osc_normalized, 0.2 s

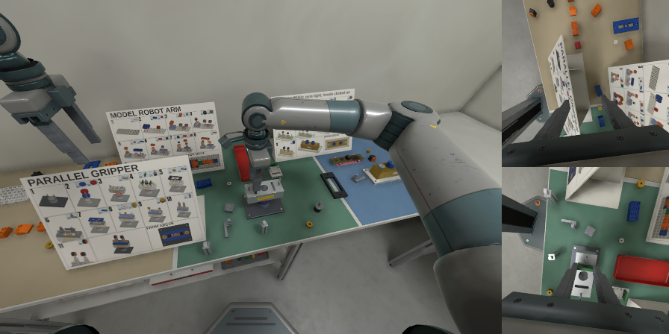R 516 -12 147, 0 0 -100, 98 22 0, 39. L 501 439 307, 0 0 -100, 98 21 0, 76. Base. Head 0 46. Camera 136 2 615, 69 0 -72, 0 -100 0

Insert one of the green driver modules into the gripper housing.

[-0.007, 0.000, -0.019, -0.001, 0.002, 0.014, 0.54, 0.000, 0.000, 0.000, 0.000, 0.000, 0.000, -0.18, 0.000, 0.000, 0.000, 0.000, 0.000]
